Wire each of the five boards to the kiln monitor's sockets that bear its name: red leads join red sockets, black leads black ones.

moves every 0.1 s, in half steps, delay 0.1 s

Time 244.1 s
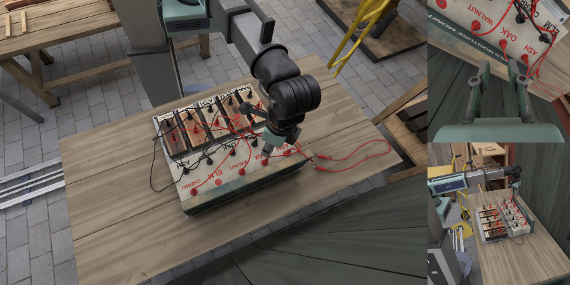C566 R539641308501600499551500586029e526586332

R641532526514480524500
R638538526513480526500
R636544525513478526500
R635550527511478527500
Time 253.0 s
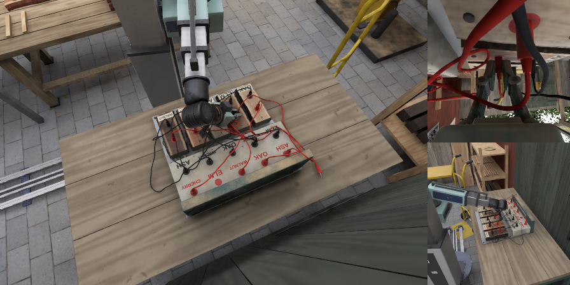C566 R517676356556570544438500579011e483631356

hold
hold
R498496499
R492484491495498506500
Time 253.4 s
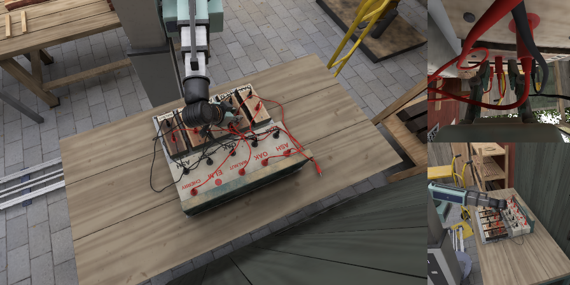C566 R517676356555571543438500579030e484631356

R483468483489496514500
R477446474481492523500
R478430470475488531500
R491422467471486536500
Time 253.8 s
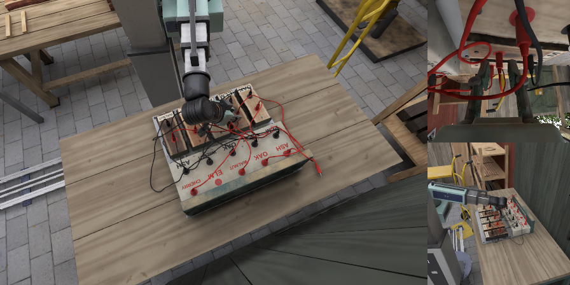C566 R515672354550576541437500578030e484625356

R508420468468484536500
R528424469466484536500
R546428468466482536500
R566436469464482535500
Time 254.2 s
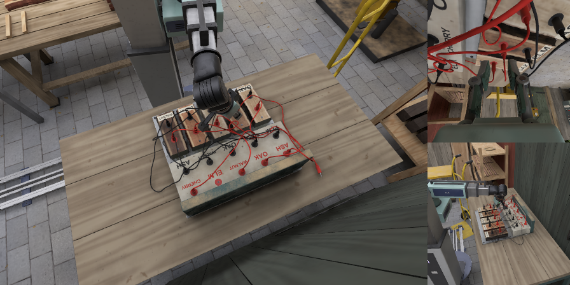C566 R515660349531590530431500572030e494608357

R582444466465482534500
R597454465464482532500
R611464464462480531500
R625476462462480528500
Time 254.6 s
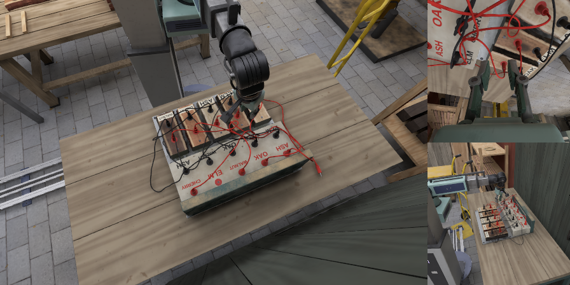C566 R526650344510599513424499565030e513596360

R634486461460480527500
R638502459460480527500
R641514462459480526500
R641528462460478524500
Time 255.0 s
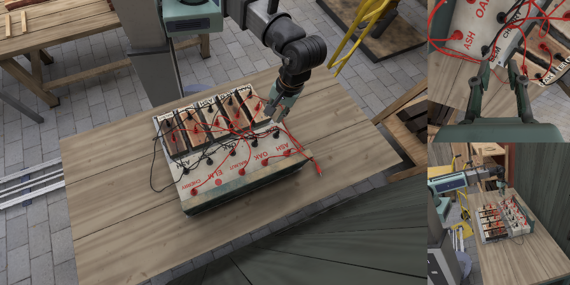C566 R547647338494599491417500556030e538593364

R640538464458478523500
R634552467460478521500
R629562470458478520500
R620572476457476519500
